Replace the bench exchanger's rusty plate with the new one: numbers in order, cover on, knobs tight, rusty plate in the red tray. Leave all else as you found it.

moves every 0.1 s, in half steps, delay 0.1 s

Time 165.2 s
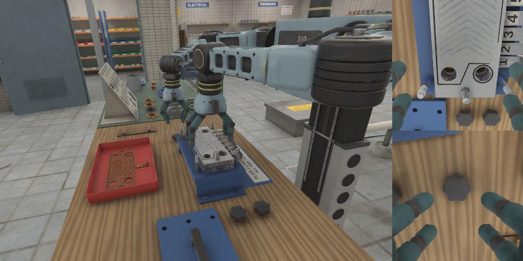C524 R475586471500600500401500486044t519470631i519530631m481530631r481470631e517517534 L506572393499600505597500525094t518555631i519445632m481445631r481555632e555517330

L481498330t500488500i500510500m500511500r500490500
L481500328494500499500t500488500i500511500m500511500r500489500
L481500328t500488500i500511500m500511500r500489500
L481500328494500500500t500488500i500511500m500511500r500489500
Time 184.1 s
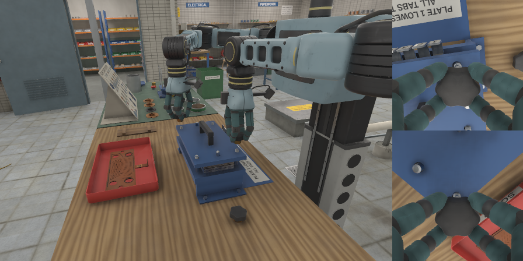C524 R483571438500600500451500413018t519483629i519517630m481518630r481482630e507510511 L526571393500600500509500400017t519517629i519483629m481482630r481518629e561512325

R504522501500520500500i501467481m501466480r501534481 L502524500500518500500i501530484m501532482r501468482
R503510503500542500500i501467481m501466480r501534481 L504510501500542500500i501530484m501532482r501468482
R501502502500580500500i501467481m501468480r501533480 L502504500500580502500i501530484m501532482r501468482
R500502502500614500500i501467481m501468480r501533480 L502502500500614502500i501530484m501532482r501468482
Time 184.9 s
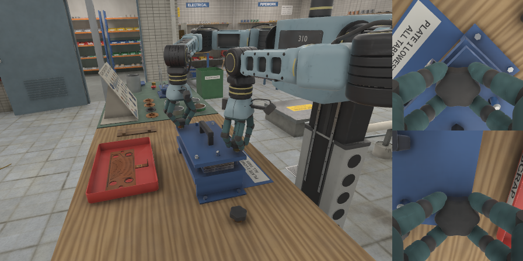C524 R483576438500600500404500472018t519483629i519517630m481517629r481482630e506513511 L526576393499600500437500422017t519517629i519483629m481482629r481518629e561514325

R502502500498654500500i501467481m501468481r501533480 L501502502500654500500i501530484m501532482r501467482e497496503
R502502500498654500500i501467481m501468481r501533480 L501502502500654500500i501530484m501532482r501467482
R502502500498654500500i501467481m501468481r501533481 L501502502500654500500t499482493i501530484m501532482r501468482
R500502500500654500500i501467481m501468481r501533481 L501502502500654500500i501530484m501532482r501468482
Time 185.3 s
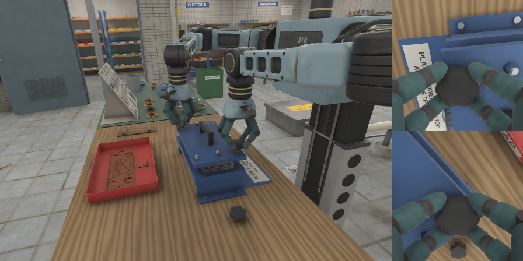C524 R484576438500600500416500554018t519483629i519517630m481517629r481483630e507512511 L526576393500600501400500496017t519517629i519483629m481482629r481518629e561514325

R500502500500654500500i502467481m502468481r502533480 L501502502500654500500i501530484m501532482r501468482
R500502500500654500500i502467481m502468481r502533480 L501502502500654502500t499482492i502530483m501532481r501467481e498496501
R500502500498656500500i502467481m502468481r502533480 L501502502500656500500i502530483m501532481r501467481
R500502500500656500500i502467481m502468481r502533481 L504502501500656500500i502530483m502532481r502468481
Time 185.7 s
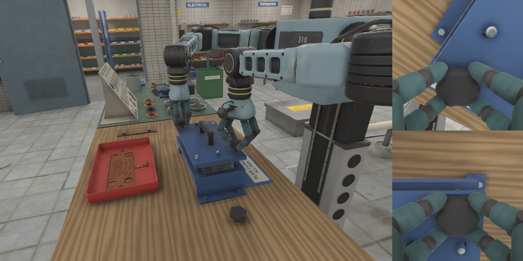C524 R484576438500600500485500599018t519483629i519517630m481517629r481483630e507512510 L526576393500600500431500573018t519517629i519483629m481482629r481518629e561514325

R500502500500654500500i502467481m502468481r502533481 L504502501500656500500i502530484m502532482r502468482
R500502500500654500500i502467481m502468481r502533481 L504502501500654500500i502530484m502532482r502467482
R502502500500654502500i502467481m502468481r502533481e500492498 L504502501500654500500i502530484m502532482r502467482
R502502500500654502500i502467481m502468481r502533481 L504502501500654500500i502530483m502532481r502467481e497496503
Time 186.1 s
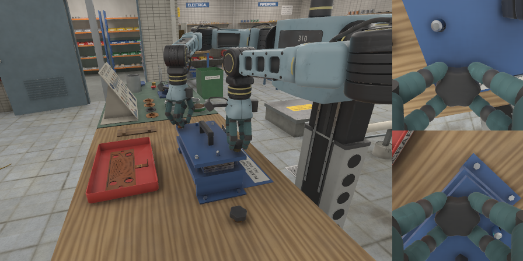C524 R484576438500600500565500576018t519483629i519517630m481517630r481483630e506511510 L526576393500600500511500599018t519517629i519483629m481482629r481518629e561514326

R502502500500654500500i502467481m502468481r502533481 L504502501500654498500i502530483m502532481r502468481
R500502500500654500500i502467481m502468481r502533481 L504502499500654498500i502530484m502532482r502468482
R502502500500654500500i502467481m502468481r502533481 L504502499500654500500i502530484m502532482r502467482
R502502500500656500500i502467481m502468481r502533481 L504502499500654500500i502530484m502532482r502467482
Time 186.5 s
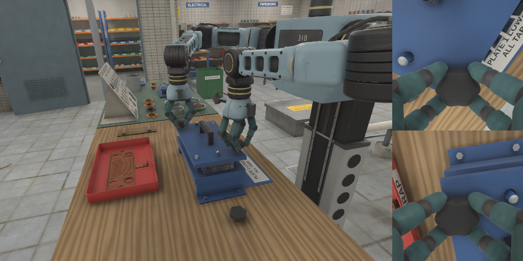C524 R484576438500600500600500501018t519483629i519517630m481517629r481483630e507509510 L526576393500600500582500557018t519517629i519483629m481482629r481518629e561513326

R502502500500656500500i502467481m502468481r502533481 L502502499500656500500i502530483m502532481r502468481
R502502500500654500500i502467481m502468481r502533481 L502502499500656500500i502530483m502532481r502468481e500496502
R502502500500654500500t498520492i502467481m502468481r502533481 L502502499500654500500i502530483m502532481r502467481
R502502500500646498500i502467481m502468481r502533481 L502502499500646500500i502530484m502532482r502467482
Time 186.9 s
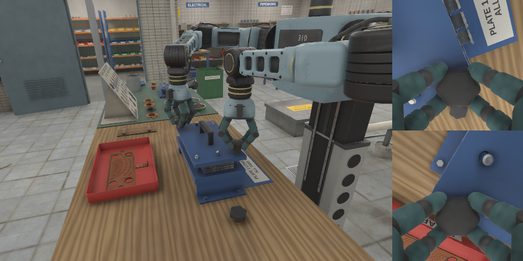C524 R484576438500600500566500425018t519483629i519517630m481517629r481483630e507509510 L526576393500600500597500475018t519517629i519483629m481482629r481518629e561514326

R502502500500606498500i502467481m502468481r502533481 L502502499498606500500i502530484m502532482r502468482
R502502500500562500500t499520491i502467481m502468481r502533480 L502500499498562500500i502530483m502532481r502468481
R502502500502526500500i502467481m502468481r502533480 Li502530483m502532481r502467481
Ri502467481m502468481r502533480 Li502530483m502532481r502467481
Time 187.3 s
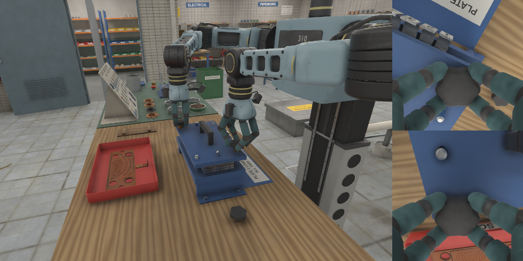C524 R484576438500600500507500400018t519483630i519517630m481517629r481483630e507509510 L526576393499600500562500422017t519517629i519483629m481482629r481518629e561513326

Ri502467481m502468481r502533480 Li502530484m502532482r502467482
Ri502467481m502468481r502533480 Li502530483m502532481r502467481
Ri502467481m502468481r502533480 Li502530483m502532481r502467481
Rt499510496i501482492m501482492r501518492 L502502499t499491497i501516494m501518493r501482493
Rt499500500i500501500m500501500r500501500 Lt500499500i500500501m500500501r500500501
Rt500498500i500502500m500502500r500498500 Lt500502500i500498500m500498500r500502500
Rt500496500i500504500m500504500r500496500 Lt500504500i500496500m500497500r500504500
